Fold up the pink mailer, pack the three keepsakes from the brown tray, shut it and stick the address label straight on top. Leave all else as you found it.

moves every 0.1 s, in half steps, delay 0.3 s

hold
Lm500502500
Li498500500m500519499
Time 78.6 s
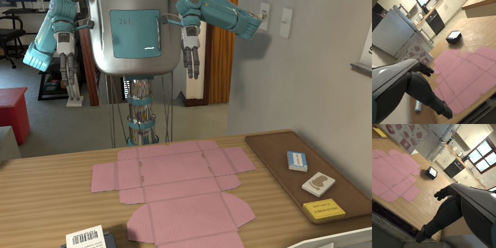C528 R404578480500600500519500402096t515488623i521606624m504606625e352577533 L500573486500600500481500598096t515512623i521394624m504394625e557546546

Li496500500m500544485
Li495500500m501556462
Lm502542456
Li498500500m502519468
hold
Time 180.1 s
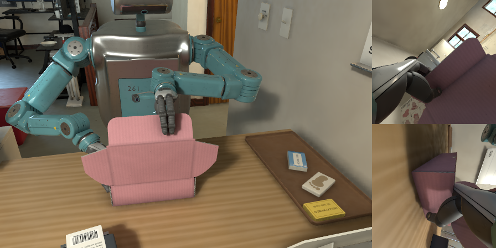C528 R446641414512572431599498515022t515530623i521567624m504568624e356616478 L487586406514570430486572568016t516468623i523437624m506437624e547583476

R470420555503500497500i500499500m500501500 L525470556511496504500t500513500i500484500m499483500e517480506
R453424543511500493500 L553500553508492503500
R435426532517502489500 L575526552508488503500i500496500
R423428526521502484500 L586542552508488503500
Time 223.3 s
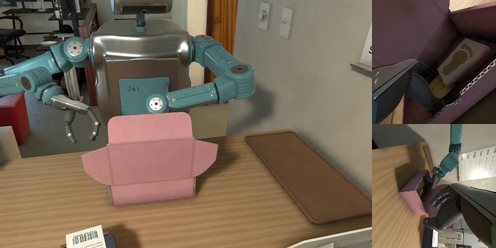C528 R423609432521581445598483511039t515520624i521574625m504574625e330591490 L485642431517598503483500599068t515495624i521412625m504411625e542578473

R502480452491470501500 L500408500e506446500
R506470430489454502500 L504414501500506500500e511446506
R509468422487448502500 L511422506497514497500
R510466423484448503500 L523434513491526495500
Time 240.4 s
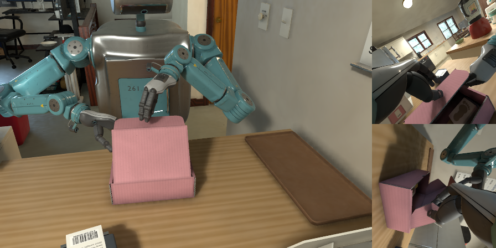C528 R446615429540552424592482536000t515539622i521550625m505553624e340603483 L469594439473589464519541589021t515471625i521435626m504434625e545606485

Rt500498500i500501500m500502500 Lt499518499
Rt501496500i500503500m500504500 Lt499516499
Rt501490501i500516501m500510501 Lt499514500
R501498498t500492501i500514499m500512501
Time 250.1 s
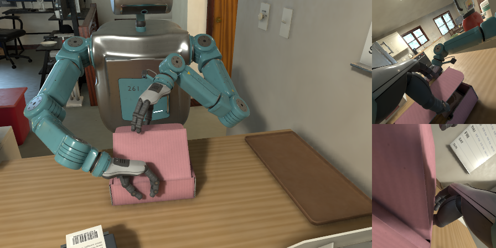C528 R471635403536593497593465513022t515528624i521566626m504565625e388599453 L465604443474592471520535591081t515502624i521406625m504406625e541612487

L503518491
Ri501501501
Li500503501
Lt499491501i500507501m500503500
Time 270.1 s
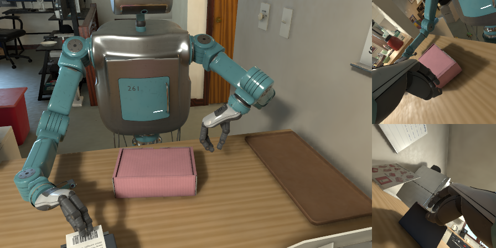C528 R443627363564553444540416465011t515533624i524559625m506559625e386618466 L520614432505600500600495506008t515465625i521442625m504442626e562595491

Rt500504500i500495500m500496500
Rt500505499i499497499m500498499
Rt501515494i498493496m499494496
Rt503524489i497489494m499490493
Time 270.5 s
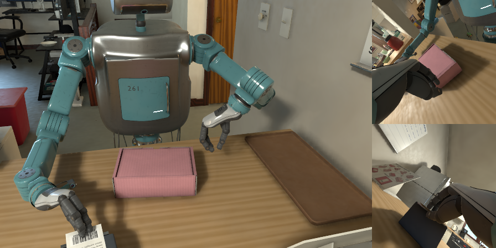C528 R443627363564553444540415465002t515537624i524554626m506554625e386618466 L520614432505600500600495506008t515465625i521442625m504442626e562595491

Rt503524489i497488494m499489493
R500504500i496486494m499488493
hold
Rt503520491
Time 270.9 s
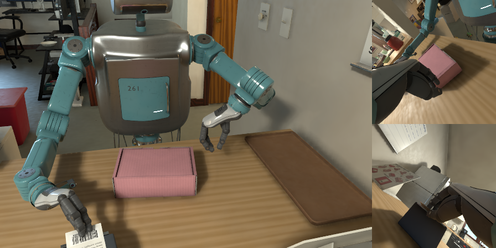C528 R443627363564553444540415465000t515540624i524554625m506553625e386618466 L520614432505600500600495506008t515465625i521442625m504442626e562595491

Rm500488494
hold
R499494502
R498484506
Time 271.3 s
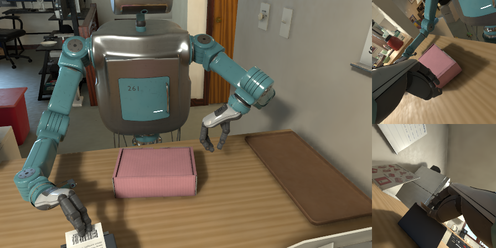C528 R443626363564553444539415465000t515541623i523553625m505553624e386618465 L521614432505600500600495506008t515465625i521442625m504442626e562595491

R497474508
R495464509
R498452506
R498440506t503521490i498490495e462482495
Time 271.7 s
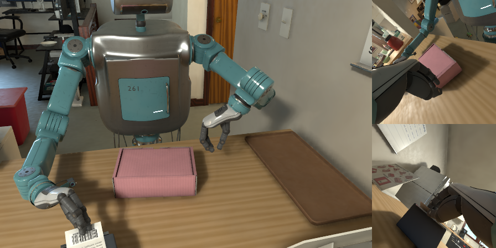C528 R443625363564553444540415465000t516541623i523552625m509551624e385618466 L521614432505600500600495506008t515465625i521442625m504442626e562595490

R498434506e458474492
R495434507e463472491
R497436508498500499500e465470492
R502438513498502499500e462468495
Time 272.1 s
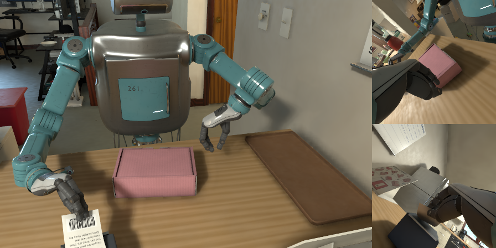C528 R442615365563554444540416464000t516541623i523551625m509551624e378616466 L520614432505600500600495506008t515465625i521442625m504442626e562595490

R510448527499506497500e449468501
R521458542499508496500
R527474544499506496500
R517490536500504494500
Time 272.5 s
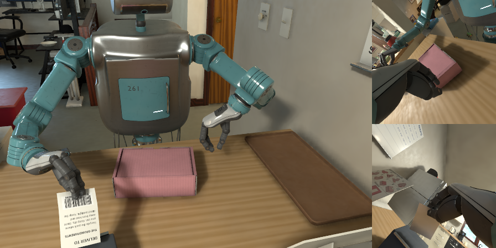C528 R442601367563553443540415465000t516542623i524551624m509551624e370610464 L520614432505600500600495506008t515465625i521442625m504442626e562595491

R508502531500504494500
R510504527501506496500
R512502526501506498500t503520491i497490496m496489493
R512502526501506498500
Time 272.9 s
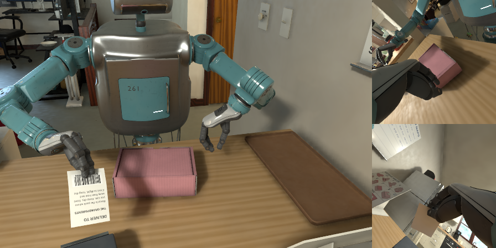C528 R446595375562550440535414464000t516542623i524551624m509551624e357595463 L520614432505600500600495506008t515465625i521442625m504442626e562595490

R513502530501506498500
R527498554499510496500m503492496
R541500582499518491500
R548504598500522489500
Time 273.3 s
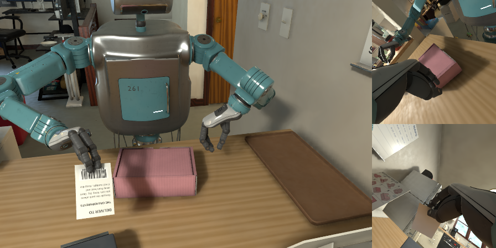C528 R448596380560549437531413462000t516542623i524552625m503551624e353587462 L520614432505600500600495506008t515465625i521442625m504442626e562595490

R549506600500522489500t501520491m500491495
R548506598498522489500e549536481
R548508598498522489500e567546479 L498500495
R549510600498522489500e583558483 L481502464
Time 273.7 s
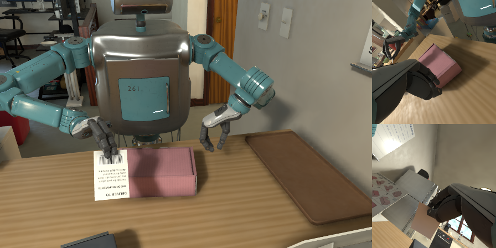C528 R455596396555545430521411459000t517542623i524552625m507551624e354586461 L520614432505600500600495506008t515465625i521442625m504442626e562595490

R549512600500522489500e598568488 L462500429
R548512598498524489500e611572497 L446498419500498500500
R547514593498522489500e615580516 L443500429
R539520575498518489500e590580534 L442500449
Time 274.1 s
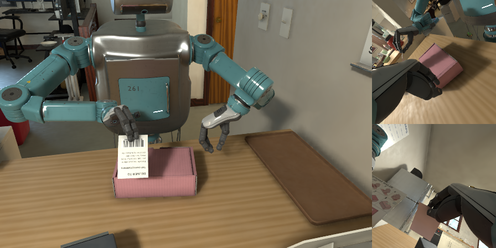C528 R465597417547541422508410458000t517542623i524552625m507551624e367596457 L519614429505600500600496506008t515465625i521442625m504442626e560594488

R525530549498512493500e555570541 L440498466
R511524523e524542528 L435498479
Re507516511 L437498486
R502500501 L460500494
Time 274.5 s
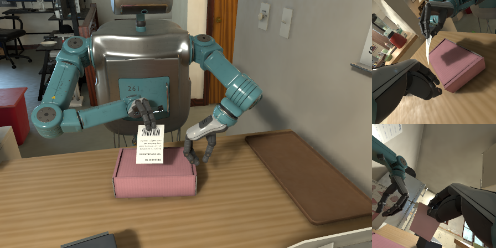C528 R474601435537537415494409458000t517542623i524552625m507551624e389612460 L507614415504600501600496507008t515465625i521442625m504442626e546588477

L484500498
hold
hold
R499510497497492503500 L491500514
